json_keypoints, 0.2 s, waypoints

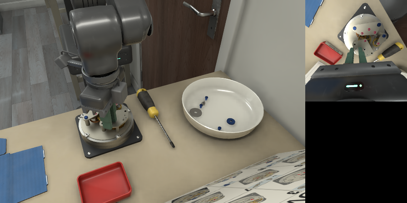R 595 -58 72, 0 0 -100, -79 61 0, 14. Camera 975 -101 485, -68 27 -69, 36 93 1
{"arm": {"points": [594.7, -57.7, 192.0, 608.0, -68.2, 72.1, 581.2, -47.4, 72.0]}}

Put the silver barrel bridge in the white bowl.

{"arm": {"points": [594.5, -57.6, 192.0, 602.4, -64.0, 72.0, 586.6, -51.8, 72.0]}}
